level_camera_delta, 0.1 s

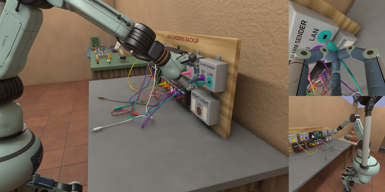R 169 214 665, 73 64 23, -61 77 -20, 1, tips 0 -7 130, 9 3 133, -9 3 133. Base. Camera 424, -1 35 93, 100 4 0

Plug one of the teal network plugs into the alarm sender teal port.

R500500500500500500499t500504497i489495492m511495492 B500500500
